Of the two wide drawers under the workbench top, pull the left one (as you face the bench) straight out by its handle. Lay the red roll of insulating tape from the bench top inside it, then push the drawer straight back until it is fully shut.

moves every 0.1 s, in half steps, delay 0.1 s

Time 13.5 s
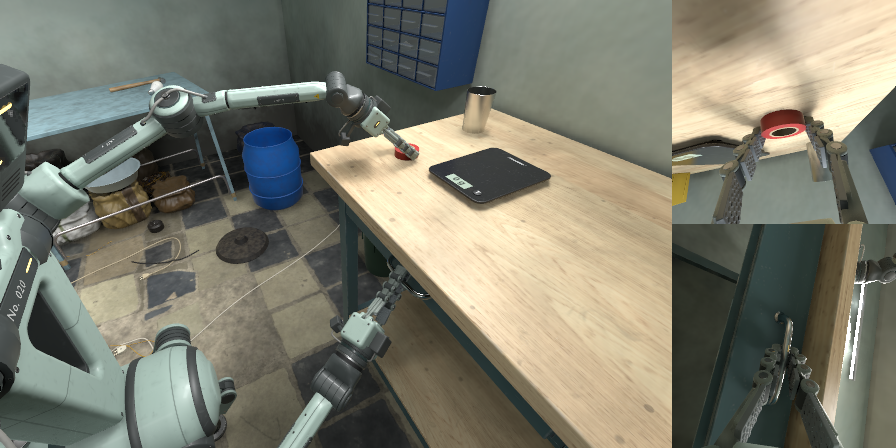C539 R528628363558462572462409482010e439662254 L542598446570568522470499596059e414562424

R445500471 L478462490
R428500464 L465458482e464458518
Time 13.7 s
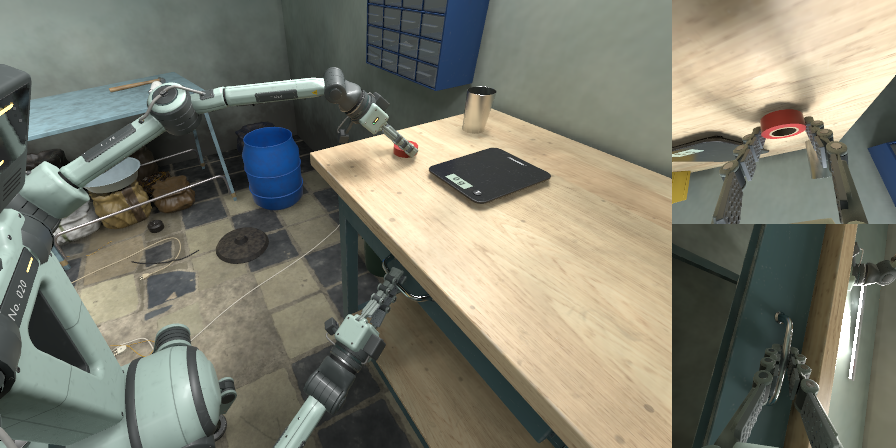C539 R524628361558462572462409483010e436663252 L540595445570568522470500595059e413560424

R416500459503500501500 L451462476498506501500e448452527
R411500456 L442470470498512501500e438458536
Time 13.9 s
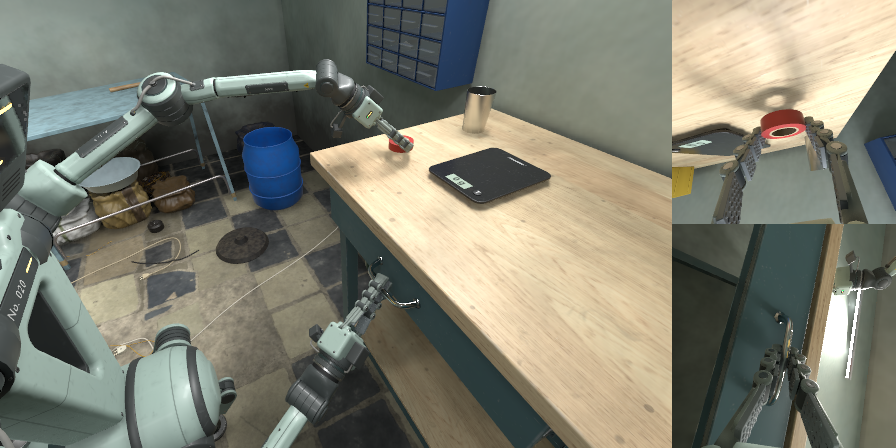C539 R516628357559462572462409483010e429666249 L536590443570568522471499596059e409556426

R407500456 L435478468498514501500
R407500456 L433486466501514502500
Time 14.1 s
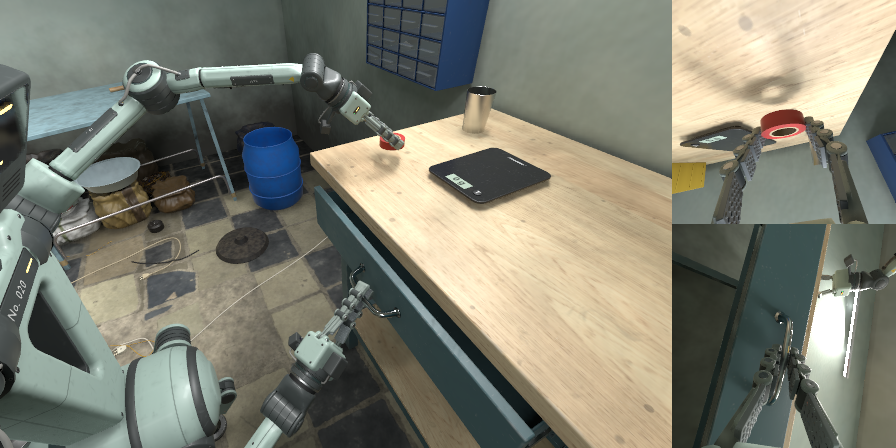C539 R506629352559462571462409483010e419668245 L529587440571568518475500597059e402551430

R409500455 L433492466501516502500
R409500455 L433496466499516503500
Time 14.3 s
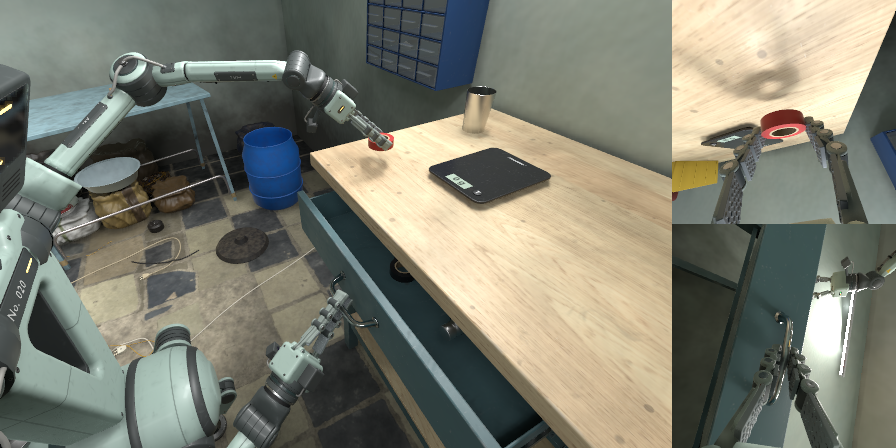C539 R495629347559462571462409483010e409668239 L522586436572568515480499598059e395548435

R409500457e428466437 L435496468498516501500
R409500457e431456433 L440496468498516501500
